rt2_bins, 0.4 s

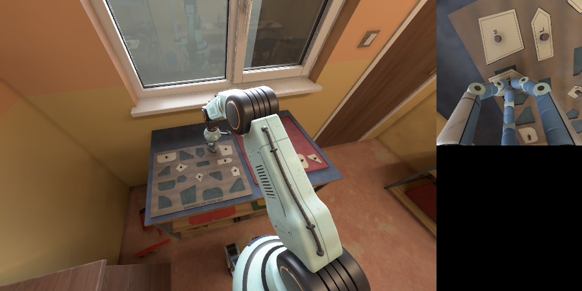R 583 104 67, 1 -1 -100, -66 75 -1, 7, tips 0 -10 146, 10 6 146, -10 6 146. Base. Head -13 52. Camera 45 193 754, 61 -14 -78, -22 -98 0

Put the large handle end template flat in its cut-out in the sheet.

0 133 181 115 127 128 134 255 128 128 128 128 128 128 128 128 128 128 128 128 128 128
